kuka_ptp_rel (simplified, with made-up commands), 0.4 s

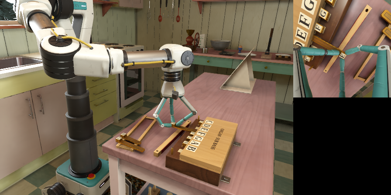R joints 64 30 -73 83 -117 87 53, 571 -79 28, 9 0 -100, -99 6 -9, 21, tips 0 -16 165, 15 9 166, -15 9 167. Torso joints 410. Base. Camera 804 -779 438, -42 84 -35, 89 45 1

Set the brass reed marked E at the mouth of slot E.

PTP_REL {A1 0.01, A2 0.04, A3 0.00, A4 0.11, A5 -0.01, A6 0.02, A7 0.07}
GRIP(35.5)
SET_thumb({thumb_x 0.0, thumb_y -7.3, thumb_z 1.2})
SET_index({index_x 6.8, index_y 3.5, index_z 0.7})
SET_middle({middle_x -7.1, middle_y 3.9, middle_z 0.6})
